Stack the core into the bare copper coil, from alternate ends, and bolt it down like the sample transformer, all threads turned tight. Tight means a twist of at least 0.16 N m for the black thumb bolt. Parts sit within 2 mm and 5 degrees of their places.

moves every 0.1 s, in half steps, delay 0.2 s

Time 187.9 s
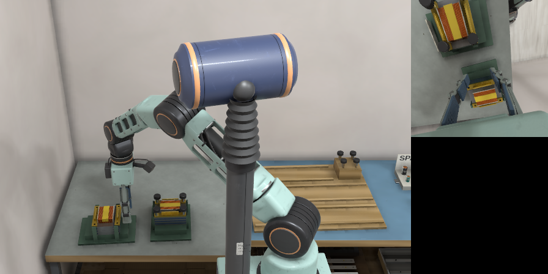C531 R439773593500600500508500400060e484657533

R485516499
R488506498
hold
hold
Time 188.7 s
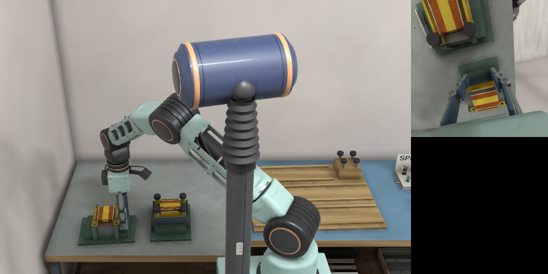C531 R436776593500600500508500400060e482660534

R544424514500494500497
R577434529500488500500
R603458538498482499495
R616480543498480499500
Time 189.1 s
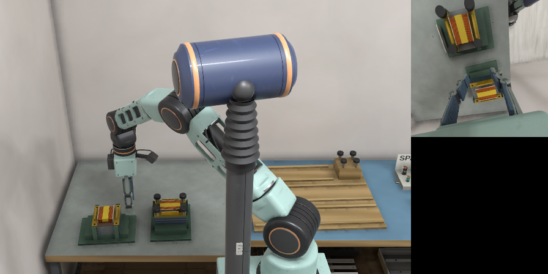C531 R446761596500600501513501401057e491650533

R620494545498478499500
R619500547501478498500
R619500547501480498495
R620500545501480498500
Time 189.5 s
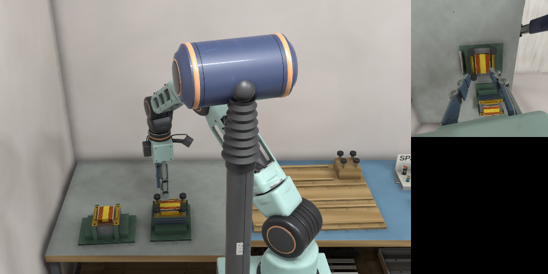C531 R472759606500600500529500404055e504643538

R620500545501478498500
R619500547498478499500
R619500547498480499496
R621500547501480498500
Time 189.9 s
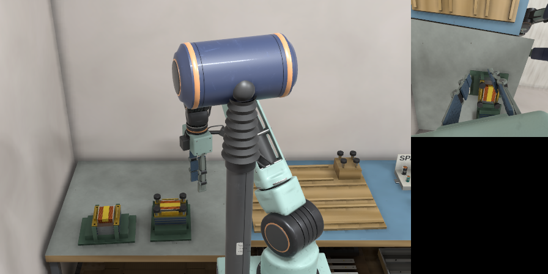C531 R499759616500600500544500410050e515640544

R619500547501478498500
R619500547501478498497
R619500547501478498495
R617500546502478501500e544514536
